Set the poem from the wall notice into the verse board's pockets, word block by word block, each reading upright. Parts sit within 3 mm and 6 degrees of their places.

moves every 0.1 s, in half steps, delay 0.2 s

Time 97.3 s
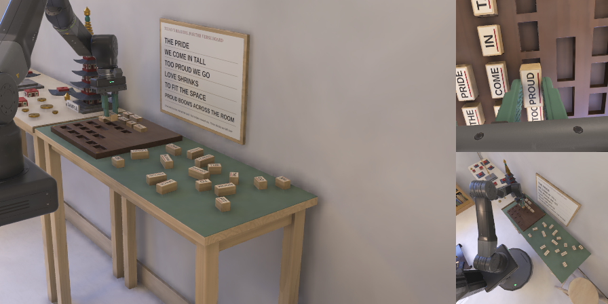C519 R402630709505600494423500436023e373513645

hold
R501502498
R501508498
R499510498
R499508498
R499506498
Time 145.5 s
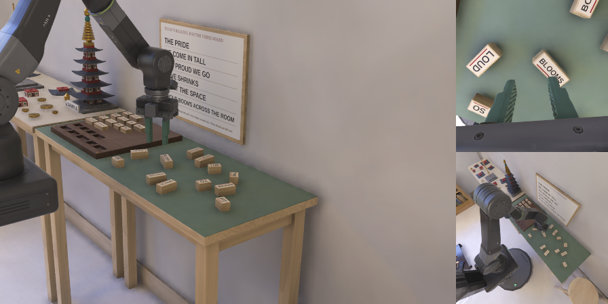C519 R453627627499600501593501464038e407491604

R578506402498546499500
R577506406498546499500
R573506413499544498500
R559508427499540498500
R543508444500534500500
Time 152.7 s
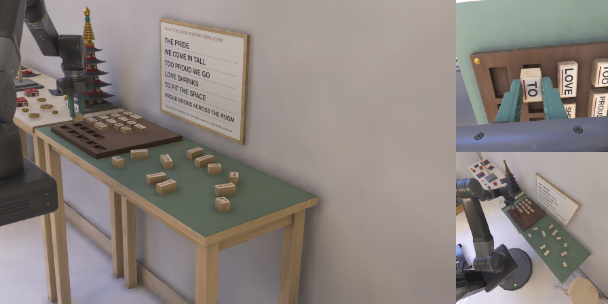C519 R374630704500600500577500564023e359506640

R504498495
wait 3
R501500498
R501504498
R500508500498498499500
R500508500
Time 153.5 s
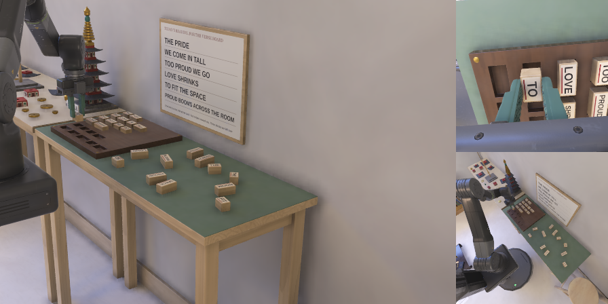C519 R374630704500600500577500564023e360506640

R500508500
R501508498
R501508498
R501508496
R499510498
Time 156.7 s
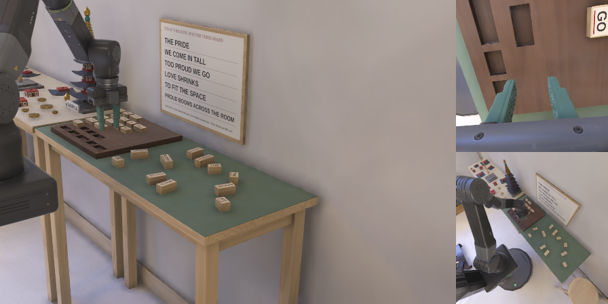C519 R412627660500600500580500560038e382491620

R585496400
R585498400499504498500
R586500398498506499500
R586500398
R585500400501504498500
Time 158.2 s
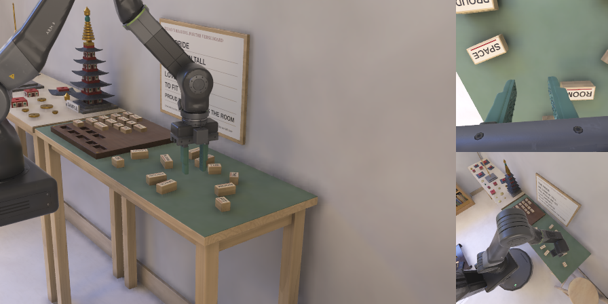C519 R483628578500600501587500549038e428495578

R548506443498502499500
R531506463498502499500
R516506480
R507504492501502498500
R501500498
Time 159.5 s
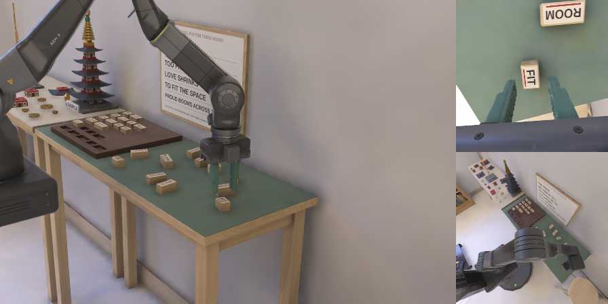C519 R500631558500600501589500545038e439503568

hold
hold
R496510499
R496520499
R497530497
R499532498
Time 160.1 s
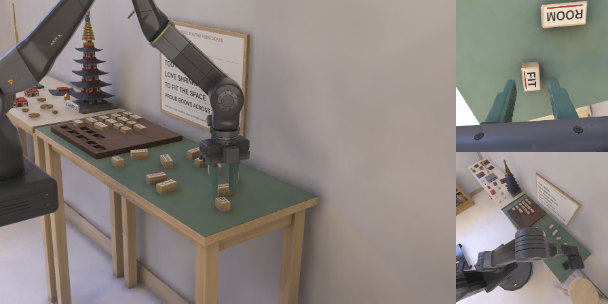C519 R499632558500600500589500545038e439503568

R498524499
R498514501
hold
R496500499
R498498499500500500472
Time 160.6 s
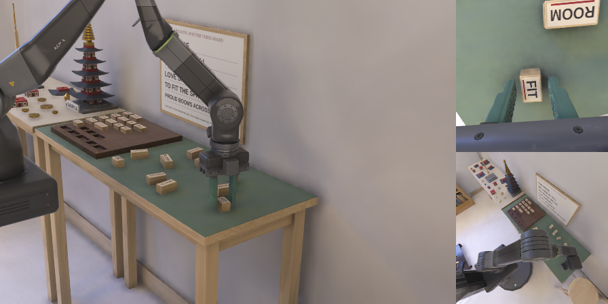C519 R500639558500600501589500545038e443507568

R498498499
hold
hold
hold
hold
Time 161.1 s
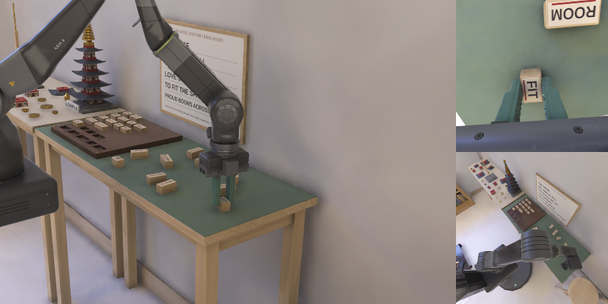C519 R499639558500600501589500545023e443507568

R498486501
R495470503
R483454516
R467448536
R446456563
R427472585500498500500
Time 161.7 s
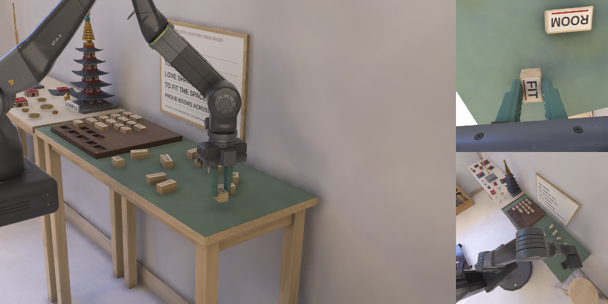C519 R497632561500600501589500545023e440503568

R419486593500496500500
R416492594500496500500
R416492594500496500500
R416492596502496501500
R416494594501494502500
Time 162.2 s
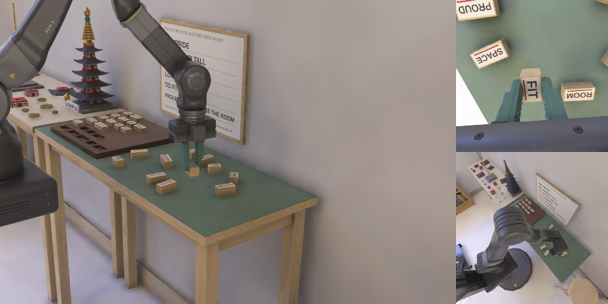C519 R477627584501600500588500547023e425493580

R416494594
R416496594502496501500
R418496597502494501500
R416498596500494500500
R416498594500496500500
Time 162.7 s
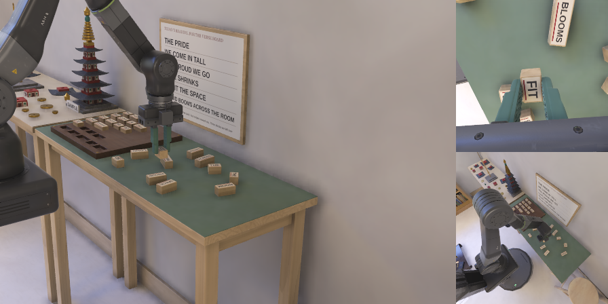C519 R454625611500600500586500551023e410488594

R418498595502496501500
R418498595502494501500
R418500595502494501500
R418502597501494502500
R418502597501496502500
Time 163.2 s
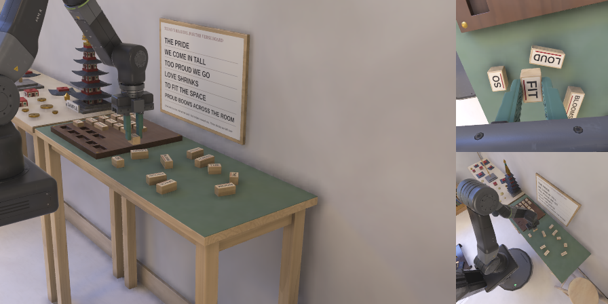C519 R431625637501600499583500556023e395487607

R418502595502496501500
R418504595502494501500
R418504597
R418504597502496501500
R420504596502494501500
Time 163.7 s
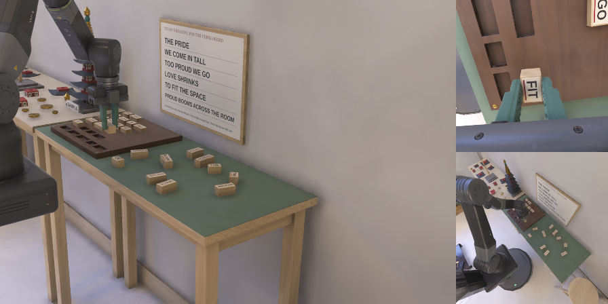C519 R408626663501600500580500559023e380490619

R424504590501494502500
R428506583501494502500
R441508568
R453508553500498500500
R472508533500498500500
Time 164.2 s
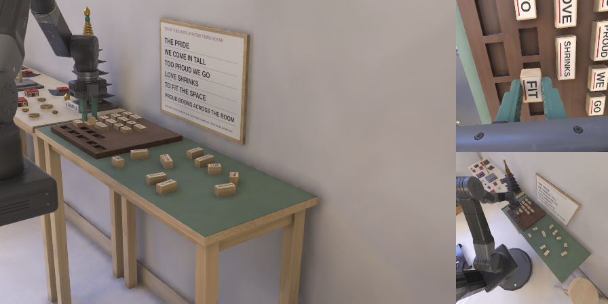C519 R387628688500600500577500563023e368497631

R484508518502498501500
hold
R498500499
hold
hold
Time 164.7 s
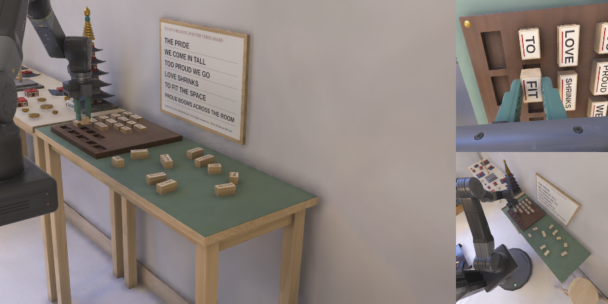C519 R382630695500600500577500564023e364502636

hold
hold
R502498494
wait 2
R501498498
hold
R501500498
R500510500
R500520500
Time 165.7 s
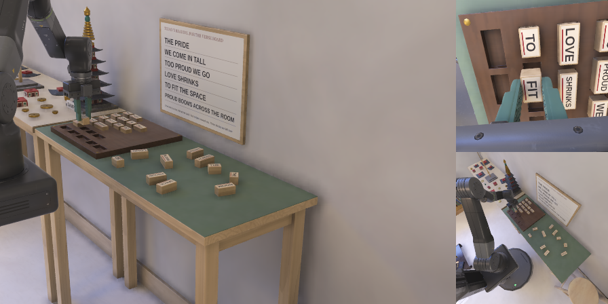C519 R382630694500600500577500564023e364502636

R501516498
hold
R499498498
hold
hold
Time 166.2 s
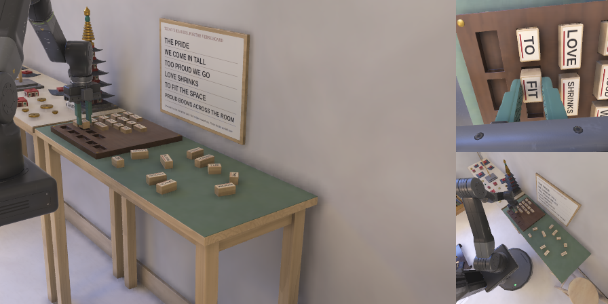C519 R382633695500600500577500564023e364504638

hold
R501500498
R501504498
R501506498
R501506498
R501506498
R501506498
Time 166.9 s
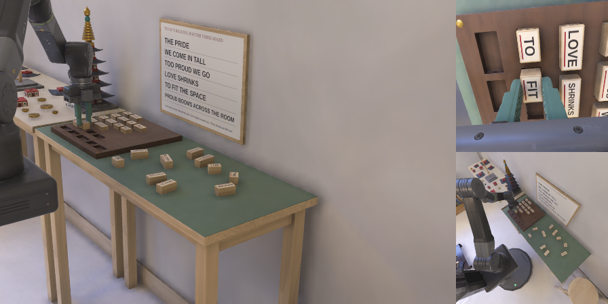C519 R382635695500600500577500564023e364504638

R501506498
R499506498
R499504498
hold
hold
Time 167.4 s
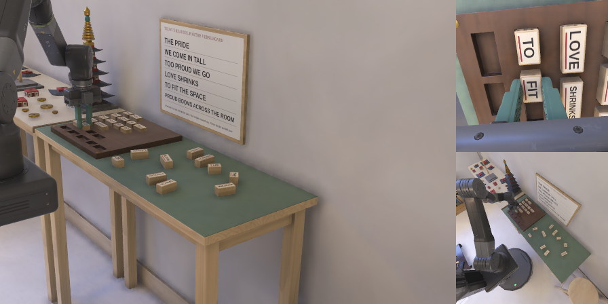C519 R382637695500600500577500564023e364506639

hold
R501498498500500500515
hold
hold
hold
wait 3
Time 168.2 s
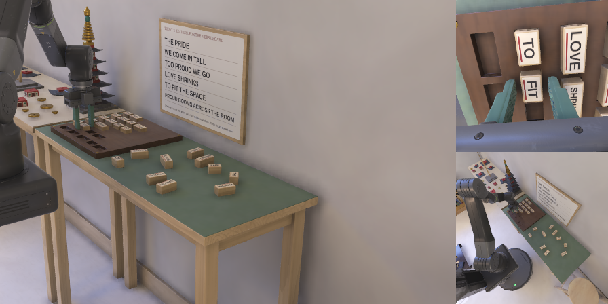C519 R382637695500600500577500564038e364506640

hold
R501486498
R504474493
R525464478502502501500
R549462460500504500500
R576470441500510500500
R592482429500514500500
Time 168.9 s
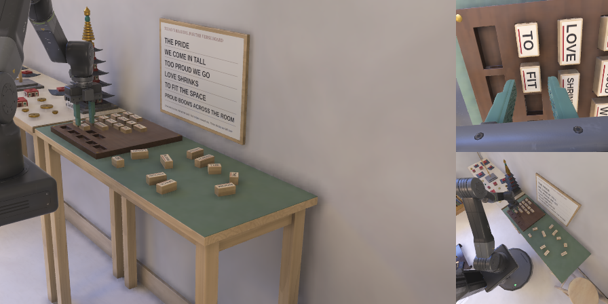C519 R384632693500600501577500564038e365502636

R600488423500516500500
R600492421500516500500
R600492421500516500500
R600492421499516498500
R600494421499516498500
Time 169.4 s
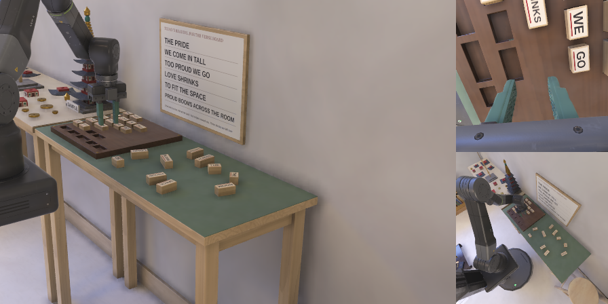C519 R409628674499600501584500554038e380495626

R600496421498516499500
R600496421500518500500
R600496421501518498500
R600498421499516498500
R600500423498516499500
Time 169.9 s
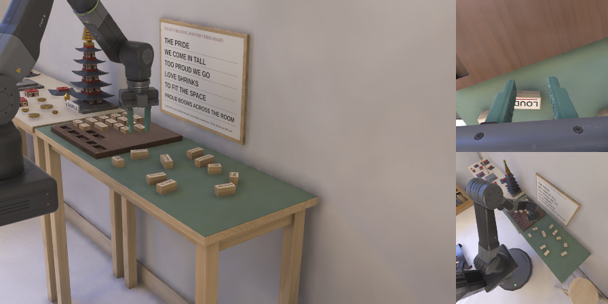C519 R437626653499600501592500539038e396493616

R601500423498516499500
R601500423499516498500
R600502423501516498500
R600504423500518500500
R600504423498518499500
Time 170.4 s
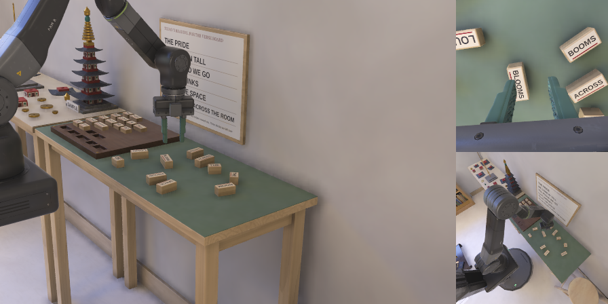C519 R465626632500600500597500524038e413495606

R599504425499516498500
R594506427499516498500
R587506431500516500500
R571506443500514500500
R555506455499512498500
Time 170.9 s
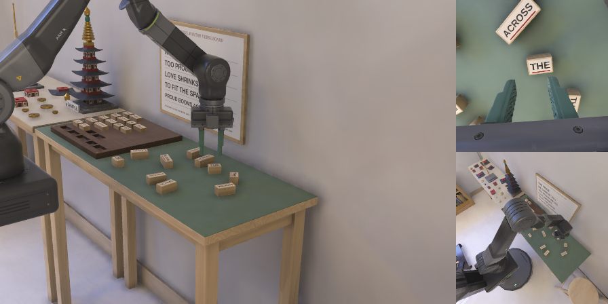C519 R493628611500600500600500508038e430502595

R536506471499510498500
R519506485
R508504494500502500500
hold
hold
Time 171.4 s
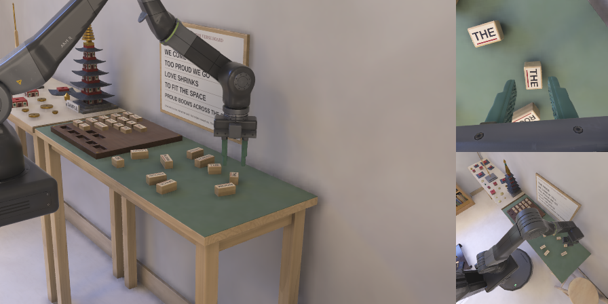C519 R507630600500600500600500498038e439509590

hold
hold
hold
R495498503
hold
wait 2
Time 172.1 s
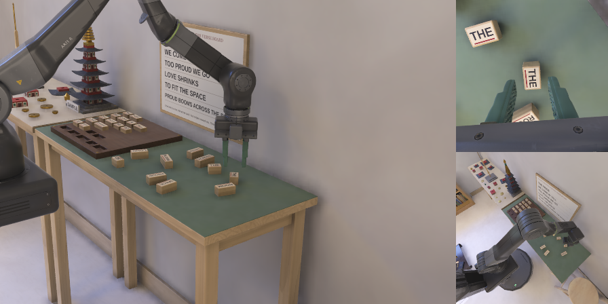C519 R507631600500600500600500498038e439509590

R498510499
R498522499
R497530497
R497530497
R498524499
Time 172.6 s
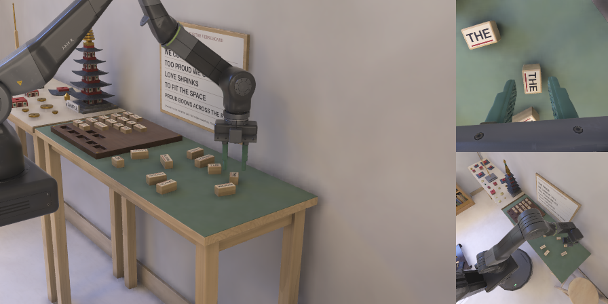C519 R507634600500600500600500498038e440510591

R498514499
R498506499
hold
hold
R498498501500500500472
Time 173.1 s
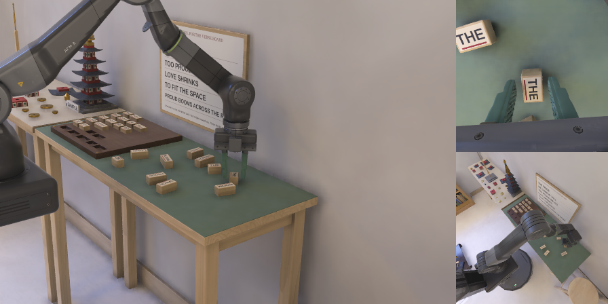C519 R506639600500600500600500498038e442514591

hold
hold
hold
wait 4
R498486499
R496470501
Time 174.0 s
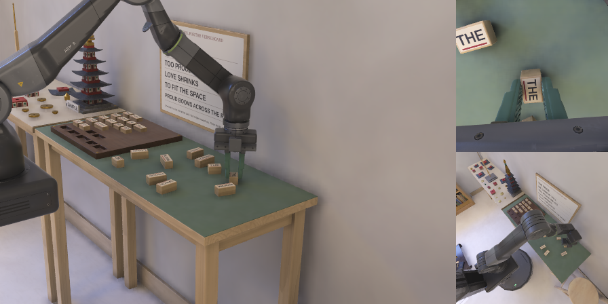C519 R506639600499600500600501498023e442514591

R478454512
R456444531
R428454554500498500500
R405472570500494500500
R395484576500488500500
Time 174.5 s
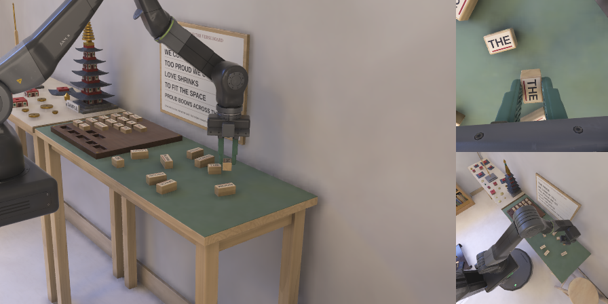C519 R500629604500600500600500498023e436507592

R392490577500484500500
R392494577500480500500
R392494577500480500500
R394494578501480502500
R394494578501480502500
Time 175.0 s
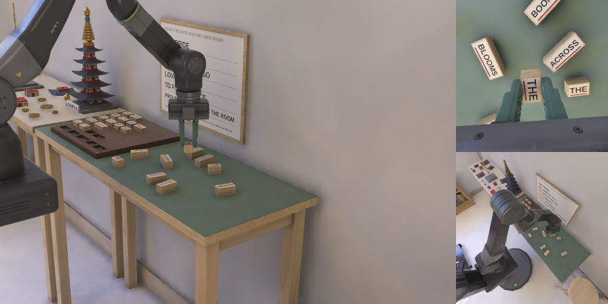C519 R471626626501600500599499512023e418496602

R392498577502480501500
R392498577500480500500
R394500578500480500500
R394502578501478502500
R394502578501478502500
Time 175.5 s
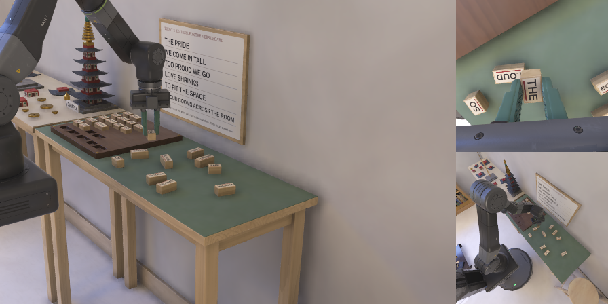C519 R442625647501600499595500531023e400492612

R395502576502480501500
R394504578502480501500
R394506578499480502500
R400508573499480502500
R408506567502480501500
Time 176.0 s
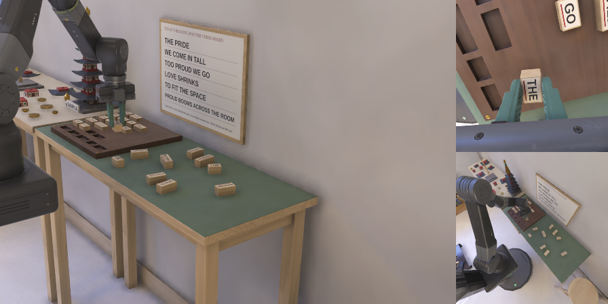C519 R412626669501600500587500549023e383492622

R423508557502482501500
R442508543502484501500
R463510527501490502500
R479510515501494502500
hold
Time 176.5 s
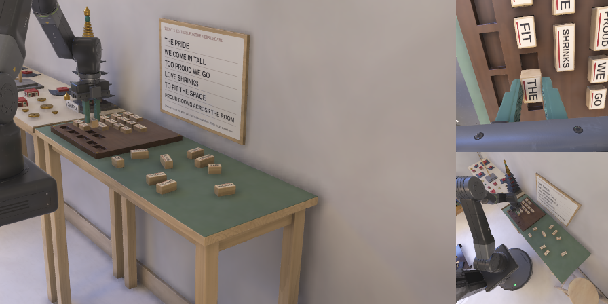C519 R391629684500600500578500563023e369497630

R498500499
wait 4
R501498496
hold
hold
hold
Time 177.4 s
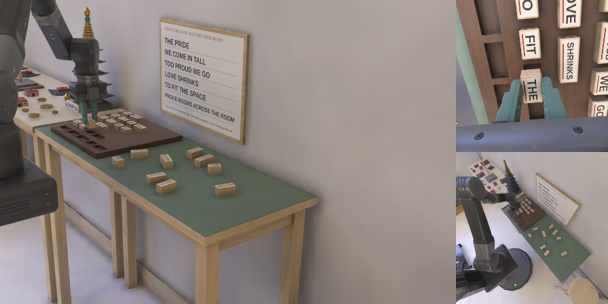C519 R389630686500600500577500564023e368498632

R500510500501500498500
R500522500
R498516499
hold
R501498498
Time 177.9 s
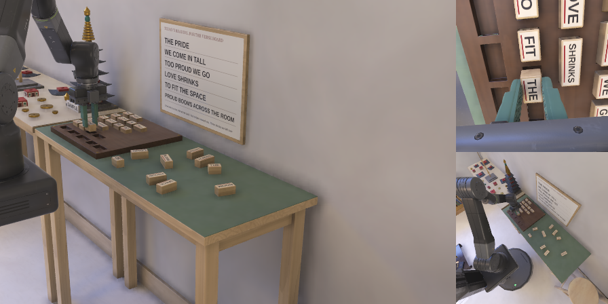C519 R389633686500600500577500564023e368500634

hold
hold
R501502498
R502504499
R502506499
R501506498
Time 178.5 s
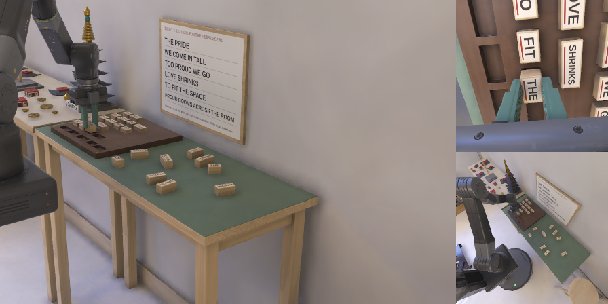C519 R389634686500600500577500564023e368501634

R499506498
R499508498
R501508498
R501506498
hold
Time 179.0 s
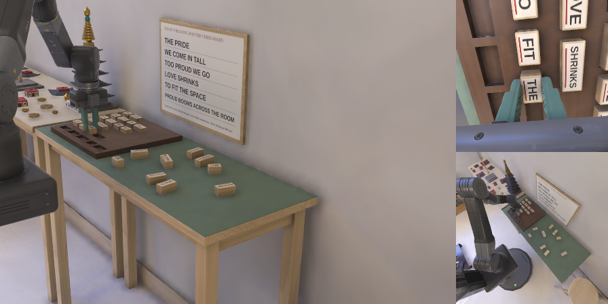C519 R389636686500600500577500564023e368502636

hold
hold
R501498498500500500515
hold
hold
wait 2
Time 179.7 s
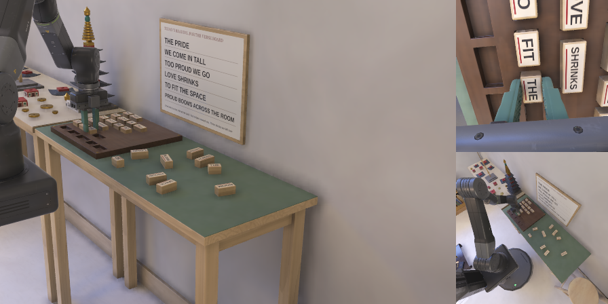C519 R390637686500600500577500564035e369503636

R499498498
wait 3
R501486498
R504472493500502500500
R519464472502506501500
R535464445500512500500
R554470422500524500500
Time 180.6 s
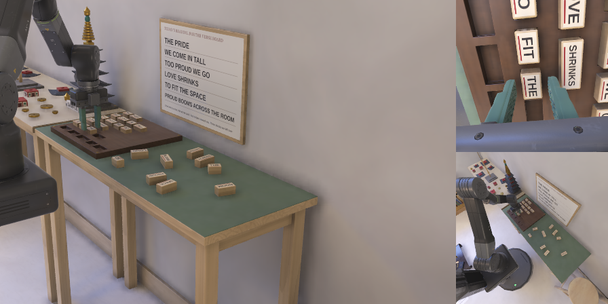C519 R390634686500600500577500564038e369501634

R565480404500534500500
R571488398500538500500
R572492396500540500500
R572494396500542500500
R572494396498542499500
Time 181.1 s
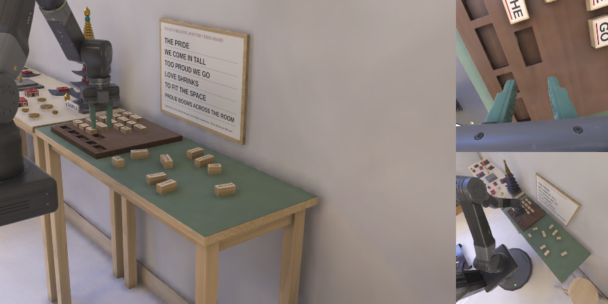C519 R405627664500600501590500543038e377491621

R572494396498540499500
R572496394498540499500
R572498396500542500500
R572500396500542500500
R572502396498540499500
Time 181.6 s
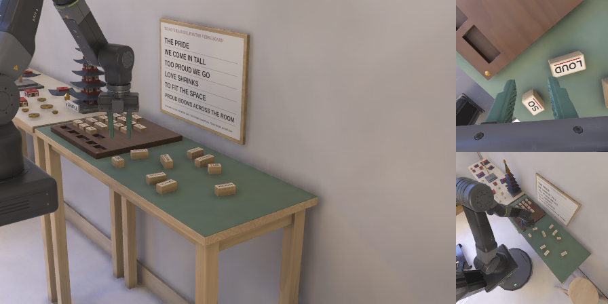C519 R425626636500600501600500505038e391486608

R572504396499540498500
R574504396499542498500
R574506396498542499500
R570506402498540499500
R564508408498540499500
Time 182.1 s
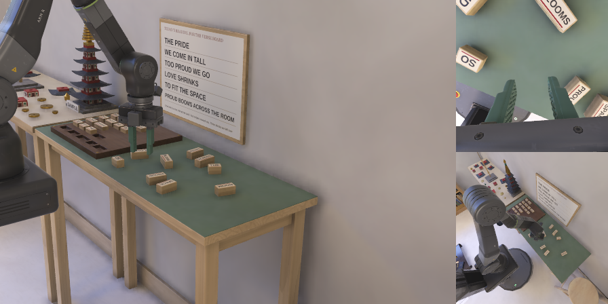C519 R445627607500600501594501466038e405485595

R553508424498536499500
R542508441498532499500
R528508462498522499500
R514508479498512499500
R507504492499506498500
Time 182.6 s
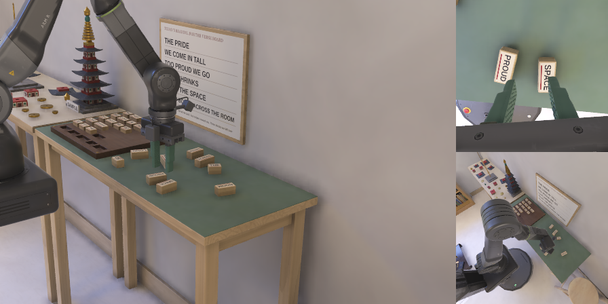C519 R461629585499600501576501435038e418489583

hold
R498500499
hold
hold
hold
hold
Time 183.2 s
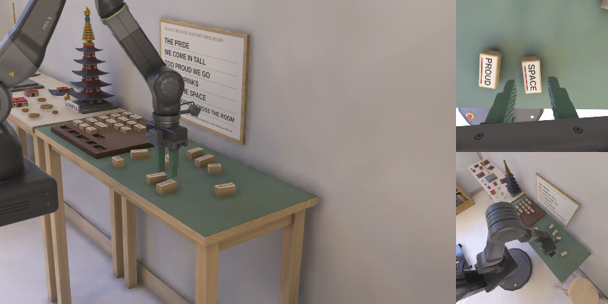C519 R463631582500600500572500430038e420490582

R498498501
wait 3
R496510499
R496522499
R498530499
R499532498
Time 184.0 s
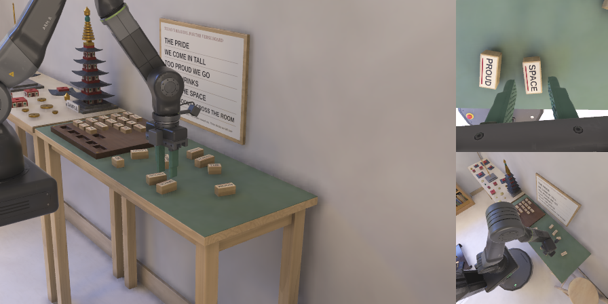C519 R463631582500600500572500430038e421490583

R499526498
R498514499
R498506501
hold
hold
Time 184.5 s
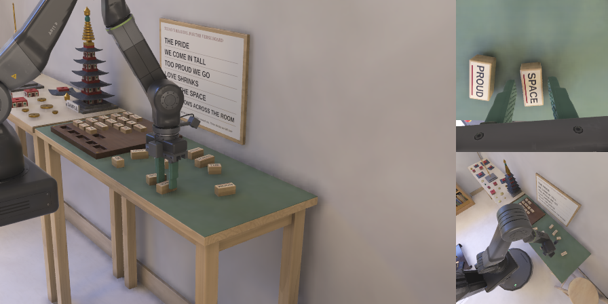C519 R463639582500600500572500430038e426495585

R498498499500500500472
hold
hold
hold
hold
hold
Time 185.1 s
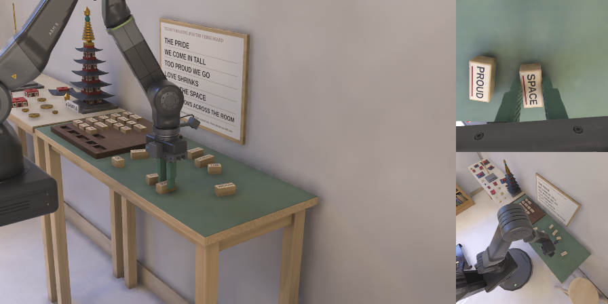C519 R463639582500600500572500430024e427495585

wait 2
R498486499
R496470501
R484454518
R470446539
R451456569500492500500
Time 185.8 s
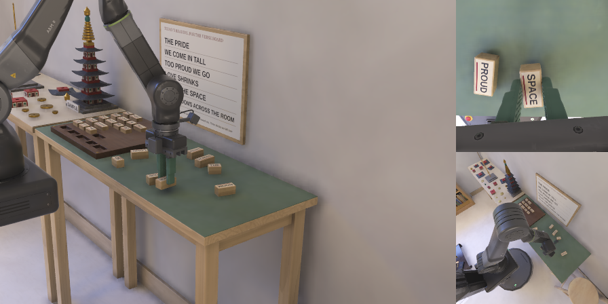C519 R462635583500600500572500430023e424493584

R433472593500482500500
R426484604500470500500
R426488605502458501500
R426492605501450502500
R426494605501448502500
